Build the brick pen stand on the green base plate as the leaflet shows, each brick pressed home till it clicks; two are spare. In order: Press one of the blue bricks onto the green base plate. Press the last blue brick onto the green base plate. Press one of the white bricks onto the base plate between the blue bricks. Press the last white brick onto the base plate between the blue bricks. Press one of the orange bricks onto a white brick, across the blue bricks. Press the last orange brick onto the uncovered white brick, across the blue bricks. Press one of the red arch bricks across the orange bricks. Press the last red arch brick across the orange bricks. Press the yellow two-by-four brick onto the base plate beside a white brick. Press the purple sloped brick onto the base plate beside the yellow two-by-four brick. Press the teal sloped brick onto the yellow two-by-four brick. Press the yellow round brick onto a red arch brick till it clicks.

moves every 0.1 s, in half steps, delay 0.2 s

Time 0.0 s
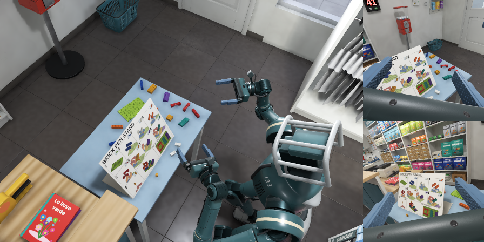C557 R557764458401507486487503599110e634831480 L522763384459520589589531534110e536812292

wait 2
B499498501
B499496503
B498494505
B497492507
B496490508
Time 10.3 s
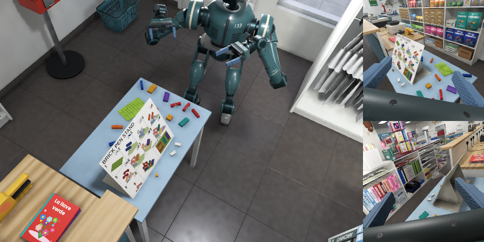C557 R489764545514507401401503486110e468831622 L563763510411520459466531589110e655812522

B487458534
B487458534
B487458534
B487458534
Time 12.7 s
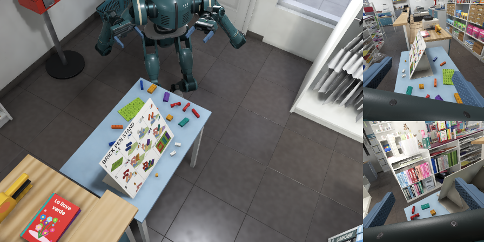C557 R451764538561507421421503439110e393831594 L532763545444520420426531560110e605812602

B494482515
B495484513
B495486512
B496487510
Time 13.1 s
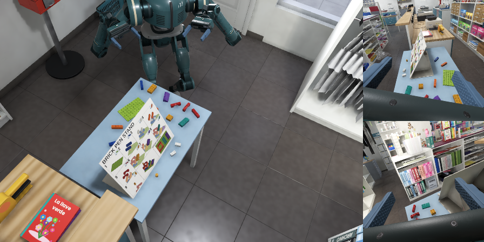C557 R447764536565507424424503435110e387831589 L528763547448520417423531556110e598812608

B496489509
B497491507
B498493506
B498495504
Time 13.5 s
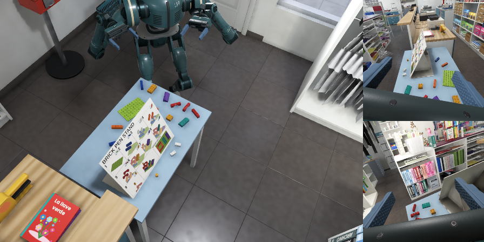C557 R445764535567507426426503433110e384831586 L526763548450520416422531554110e594812611

hold
hold
hold
hold
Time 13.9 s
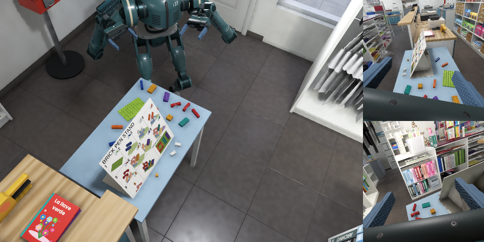C557 R445764535568506427427503432110e382831585 L525763549451520415421531553110e592812613

hold
R503518503503494503500
R507542504506486508500
R511566507510478511500
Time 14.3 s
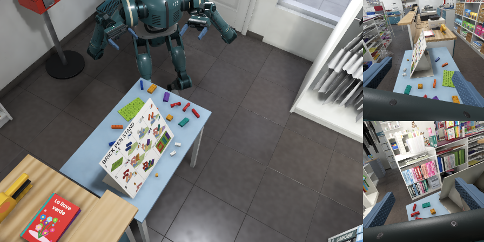C557 R445765535568507427427502432110e382831585 L525763549451520415421531553110e592812613

R514584510513470515500
R516592510514468518500
R516594512512468519500
R516594512512466519500
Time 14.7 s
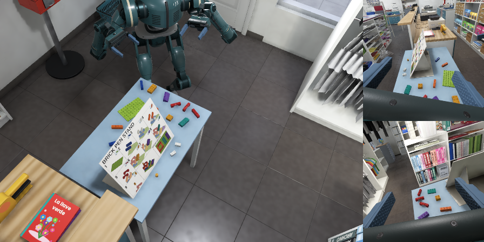C557 R447777536577517439438502422110e385837591 L525763549451520415421531553110e592812613

R514594512512466519496
R512594511509468521500
R511594513507468522500e500508516
R511592513505468522500
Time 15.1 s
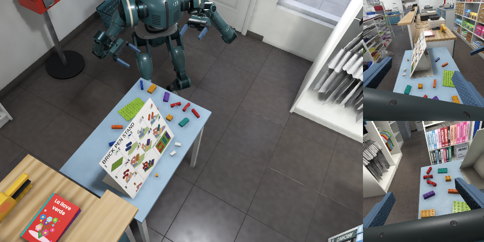C557 R450799539587535464461502408110e386842598 L525763549451520415421531553110e592812613

R511592513505468522500
R509592513505468524500
R508592510503468523500
R508592510501468523500
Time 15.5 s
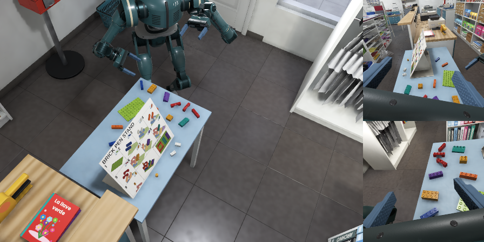C557 R453819541586549486484501401106e385843601 L525763549451520415421531553110e592812613

R505592512501468523500e500496492
R505586512499470522497
R506574508498474518497
R503552505497482514500
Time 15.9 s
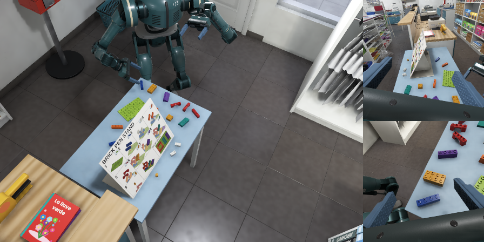C557 R454839544577563506508500400106e384841600 L525763549451520415421531553110e592812613

R501530502498490508500
R500510502
hold
R500500500
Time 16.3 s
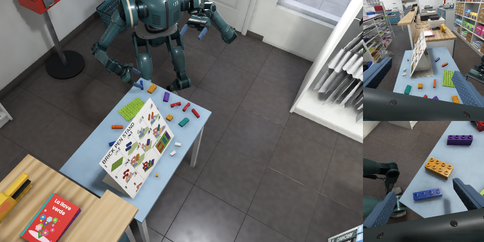C557 R455848545571569513519499402103e384841598 L525763549451520415421531553110e592812613

hold
R502502500500500500489
R506508499
R511514498502502500481
R511520498
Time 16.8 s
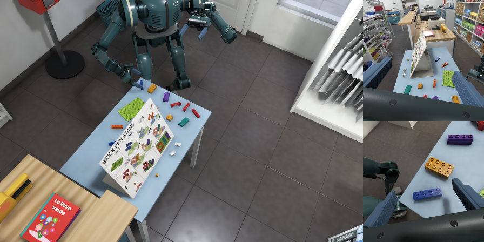C557 R455849545571569513519499402096e384841598 L525763549451520415421531553110e592812613

R509524498500502500495
R506530499
R502532500
R500528500
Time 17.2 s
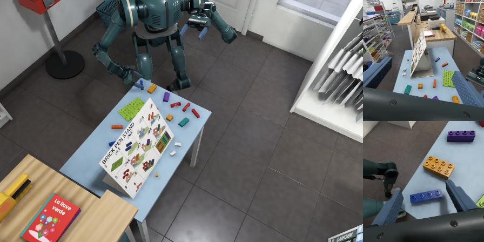C557 R457853544571569513518500402078e385842599 L525763549451520415421531553110e592812613

R500522500
R500512500
hold
R500500500
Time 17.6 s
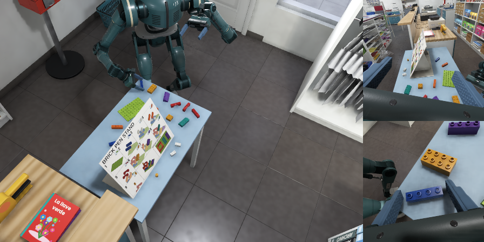C557 R458859544571569513518500402078e386843601 L525763549451520415421531553110e592812613

R500500500500500500476
hold
hold
hold
hold
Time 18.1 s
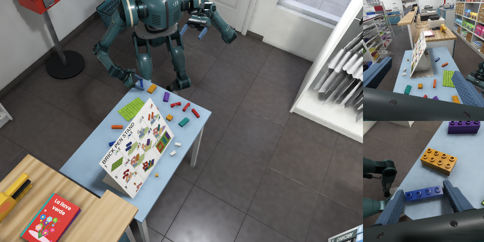C557 R458859544571569513518500402066e386843601 L525763549451520415421531553110e592812613

hold
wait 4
R498484493500502500500e503500495
R492468484500508500500e501496488
R482470465500520500500e498494489
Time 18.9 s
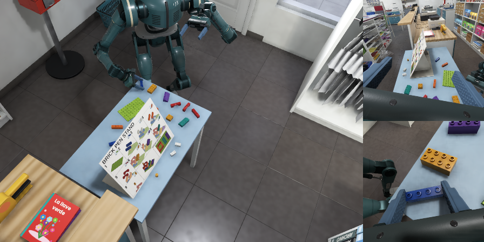C557 R457859544571569513518500402063e386843601 L525763549451520415421531553110e592812613

R472482446500530500500e498496493
R467492434500536500500e499498496
R465496432500538500500e501500496
R463498433500538502500e501500496
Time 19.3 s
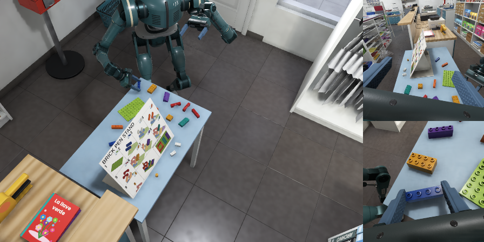C557 R454854537572569504505500400063e386843599 L525763549451520415421531553110e592812613

R463500433498538501500
R463500433498536500500
R463498433500536500500
R463498433500538500500
